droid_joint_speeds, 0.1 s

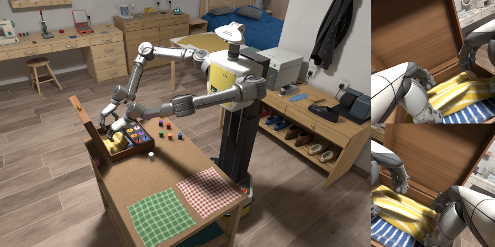R joints 72 71 -107 95 35 -17 91, 713 -362 83, 3 22 -97, 100 -1 3, 59, tips 12 13 133, 25 89 135, 7 89 135, -12 89 131. L joints 89 0 -107 61 51 -47 112, 715 -246 85, 3 -23 -97, -100 1 -4, 59, tips 12 -13 134, 25 -88 135, 6 -89 136, -11 -89 131. Torso joints 733. Base. Camera 1033 958 1054, -46 -66 -59, -83 55 2

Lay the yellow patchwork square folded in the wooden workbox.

[0.18, -0.01, -0.27, -0.02, -0.18, 0.11, 0.29, 0.43, 0.000, 0.000, 0.000, 0.000, 0.000, 0.000, 0.000, 0.000, 0.000, 0.000, 0.000, 0.000, 0.02, 0.01, 0.01, 0.02, 0.01, -0.01, 0.00, 0.43, 0.000, 0.000, 0.000, 0.000, 0.000, 0.000, 0.000, 0.000, 0.000, 0.000, 0.000, 0.000, -0.011, 0.000, 0.000, 0.00]
